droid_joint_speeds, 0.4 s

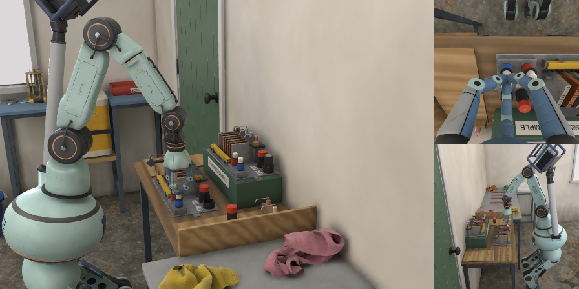R joints 23 6 133 8 32 -89, 290 -130 80, 0 0 -100, 51 86 0, 2, tips 0 -8 146, 9 5 147, -8 5 146. Torso joints 214. Base. Camera -87 -1645 782, 31 89 -33, 94 -33 -1

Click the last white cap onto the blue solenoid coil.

[0.00, -0.01, -0.01, 0.00, 0.01, 0.00, 0.83, 0.000, -0.017, 0.001, 0.018, 0.010, 0.003, -0.016, 0.010, 0.003, 0.001, 0.000, 0.000, 0.000]
